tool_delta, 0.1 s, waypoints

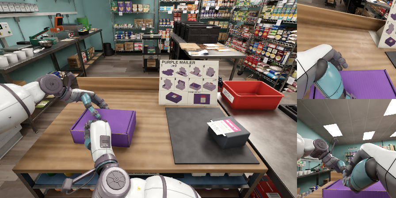R -230 389 411, -64 42 65, 20 -72 66, 0, tips 20 51 152, 26 67 155, 8 55 85. L -232 432 588, 67 70 -24, -3 -30 -95, 82, tips 20 -6 153, 30 -108 155, 6 -109 155. Base. Head 0 31. Camera 513, 0 52 85, 100 0 0

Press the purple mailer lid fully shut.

R499500501501500500501t501501499i500498499m500500500 L500499500501500500495t500495501i500499500m500500500 B500500500 E502501
